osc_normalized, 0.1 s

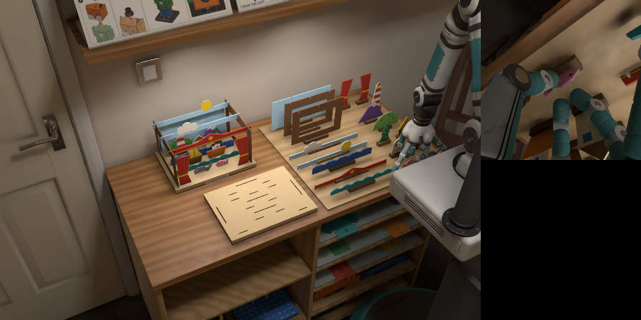R 382 -102 63, 0 0 -100, 100 0 0, 20, tips 0 -18 147, 112 -36 130, 10 15 146, -10 15 146, -111 -36 131. Base. Camera -556 977 1213, 69 -31 -66, -44 -90 -3

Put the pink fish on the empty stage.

[0.002, -0.002, -0.036, 0.000, 0.000, 0.000, 0.87, 0.000, 0.000, 0.000, 0.000, 0.000, 0.000, 0.000, 0.000, 0.000, 0.000, 0.000, 0.000, 0.000, 0.000, 0.000, 0.000, 0.000, 0.000]
